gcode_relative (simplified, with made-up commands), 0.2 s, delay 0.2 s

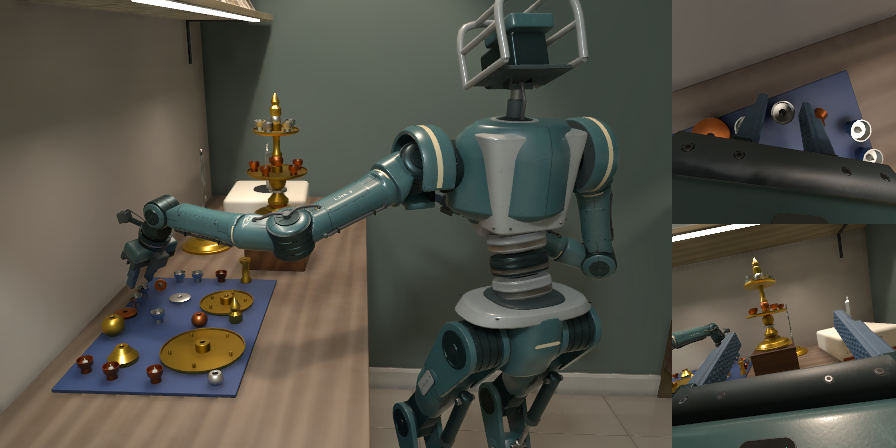R 305 74 212, 46 80 38, 87 -50 1, 110. L 270 805 53, 41 29 -86, 59 -81 0, 38. Base. Camera -1004 775 577, 90 -32 -31, -33 -94 0

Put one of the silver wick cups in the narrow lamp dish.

T2 G91 G1 X0.3 Y0.4 Z-5.4
